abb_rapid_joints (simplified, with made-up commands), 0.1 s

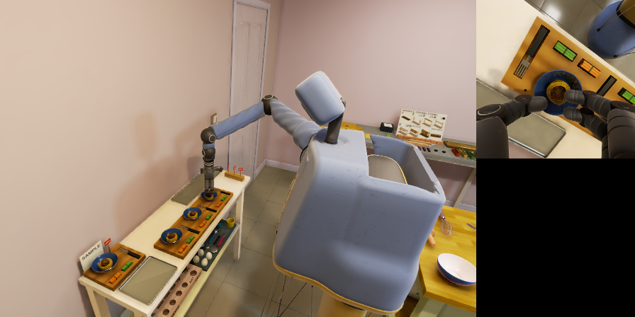R joints 100 54 -115 112 -72 -1 28, 680 -356 83, 0 1 -100, -47 88 1, 26, tips 0 -25 158, 15 24 160, -15 24 160. Torso joints 778. Base. Camera 74 839 994, 30 -84 -46, -93 -36 5
MoveAbsJ [100.0,54.1,-115.5,111.9,-71.7,-1.0,28.1], v10, fine, tool0;
g_MoveTo 26.1;
Set_thumb [0.0,-24.8,158.2];
Set_index [15.2,23.8,160.3];
Set_middle [-15.2,23.8,159.9];
Set_torso [778.0];
Set_base [0.0,0.0,0.0];

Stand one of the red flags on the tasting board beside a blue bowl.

MoveAbsJ [100.9,54.2,-114.9,112.2,-72.9,0.0,28.4], v100, fine, tool0;
g_MoveTo 25.7;
Set_thumb [0.0,-24.2,158.3];
Set_index [15.2,23.6,160.3];
Set_middle [-15.2,24.0,159.8];
